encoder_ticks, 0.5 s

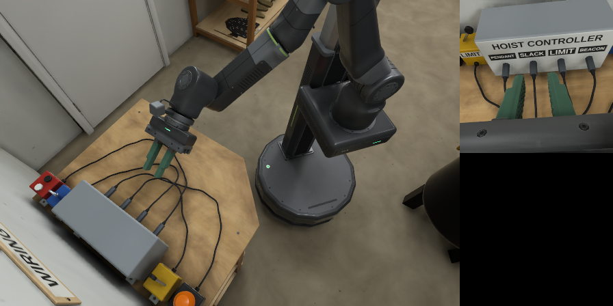R joints 90 42 87 -90 -32 -113, 182 -690 153, 53 -66 -54, -78 -63 0, 26. Torso joints 438. Base. Camera 508 -586 733, -47 13 -87, 28 96 -1
3067,2531,3034,1027,1686,757,26,438,0,0,2048

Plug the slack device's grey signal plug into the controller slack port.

done
